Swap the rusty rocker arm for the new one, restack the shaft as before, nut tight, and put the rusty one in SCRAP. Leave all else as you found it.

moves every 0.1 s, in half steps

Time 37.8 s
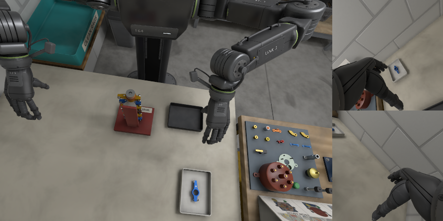C567 R420623304500600500500500400081t513490603i518589604m503590605r489590602l476588586e376589388 L543624290500600500500500600081t513510603i518411604m503410605r489410602l476412586e605578358

R502498502 L502498502
B502504498
B505515494
B511530489
B516544484
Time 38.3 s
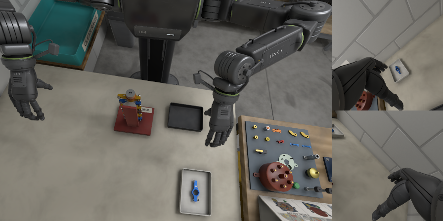C567 R424623303501600500497500400081t513490603i518589604m503590605r489590602l476588586e381589388 L546623286501600500502500600081t513510603i518411604m503410605r489410602l476412586e609578355

L512504498 B520552480
B521556479
B520554479
B518548482
L496496506 B514537486
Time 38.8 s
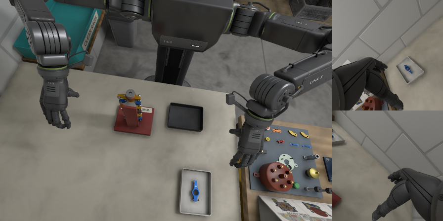C567 R444623297500600500491500400081t513490603i518589604m503590605r489590602l476588586e405589386 L564624272500600500509500600081t513510603i518411604m503410605r489410602l476412586e630578336

B508523492
hold
hold
hold
R498500502
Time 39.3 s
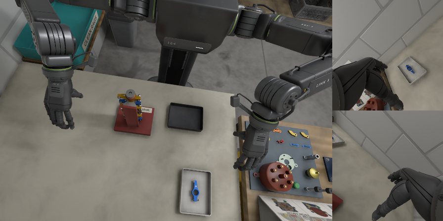C567 R445623297500600500490500401081t513490603i518589604m503590605r489590602l476588586e410589386 L565623271500600500510500599081t513510603i518411604m503410605r489410602l476412586e635578333

hold
hold
hold
hold
hold
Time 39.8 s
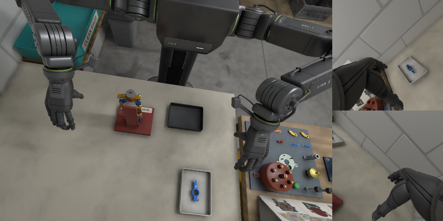C567 R445623297500600500490500401081t513490603i518589604m503590605r489590602l476588586e410589385 L566624271500600500510500599081t513510603i518411604m503410605r489410602l476412586e635578333

Lm500503500
Li498500500m500520498r500513501l500504502
Li496500500m501543484r500537494l502524506
Li496500500m502547463r502553471l505549493
Li497500500m501530463r502541456l506550469
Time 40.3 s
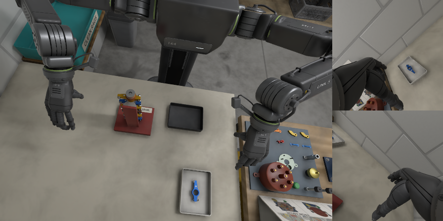C567 R445623297500600500490500401081t513490603i518589604m503590605r489590602l476588586e410589385 L566624271500600500510500599066t513510603i514411604m504452589r489447595l478438591e635578333

Lm501511476r502520464l504529462
Ll501507471
Lm500501495r500500496
Lr500499496l500500495
L500502500502502500500r500499496
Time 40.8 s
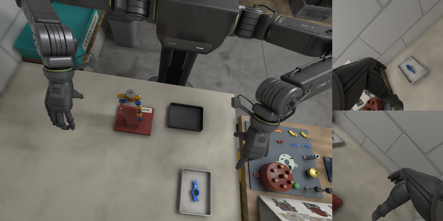C567 R445623297500600500490500401081t513490603i518589604m503590605r489590602l476588586e410589385 L566624271500600500510500599061t513511603i513411604m505463563r491466558l482467551e635578333

L498510494506506498500r500500498
L495522484514516495500r500500499
L491536470520526493500
L486550457526538491500e455516460
L480562445530548495500e444524452
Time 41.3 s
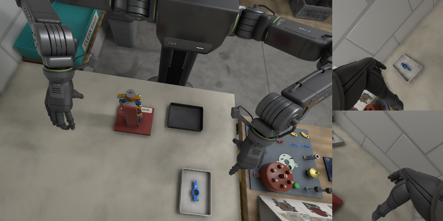C567 R445623297500600500490500401081t513490603i518589604m503590605r489590602l476588586e410589385 L565629267504599510522489597061t513511603i513411604m505463562r491466556l482468550e631580329

L474570435528556499500e434530447
L469572425522562507500e426540445
L465574417512564512500e420550445
L463572411499562518500e418556449
L465566409487558520500e420562455
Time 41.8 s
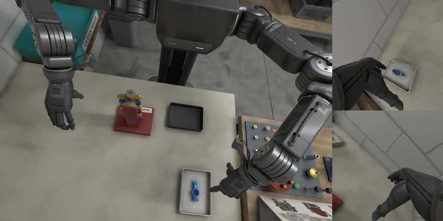C567 R445623297500600500490500401081t513490603i518589604m503590605r489590602l476588586e410589386 L558644250508597522563478575061t513511603i513411604m505463562r491466556l482468550e616588318

L469560413477552519500e425560463
L477552419471542517500e433556471
L483542431471534515500e441552478
L488530446474524511500e454542486
L493520464480516507500e466528491
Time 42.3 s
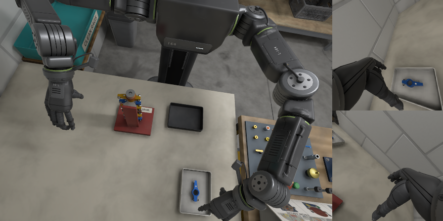C567 R445623297500600500490500401081t513490603i518589604m503590605r489590602l476588586e410589386 L553654235501600504582497557061t513511603i513411604m505463562r491466556l482468550e604598312

L497510480e478516495
hold
hold
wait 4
L504498506
L504496506
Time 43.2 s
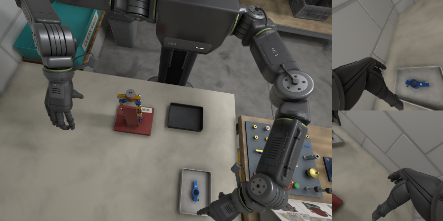C567 R445623297500600500490500401081t513490603i518589604m503590605r489590602l476588586e410589386 L552655233500600500583500556061t513511603i513411604m505463562r491466556l482468550e601600312

hold
hold
hold
L502508504t500498500i500501500
L502518504t500494502i500506502r500500499
L502528504t501470503i501529503m500500498r500500498l501499499
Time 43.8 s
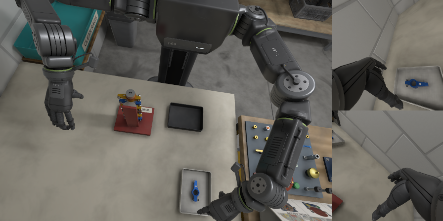C567 R445623297500600500490500401081t513490603i518589604m503590605r489590602l476588586e410589386 L553656233500600500583500556058t513508604i513413604m505463562r491466556l482468550e602600312

L502530502t500494501i500506501m501500500r500500499l501500500
L502530502t500497500i500502500
L502530502t500488499i500511499m500500499r500500499l500500499
L502530504t499503499i499499499m500500501r500500501l500500501
L502530504t500497500i500504500m499500500r500499500l500499500
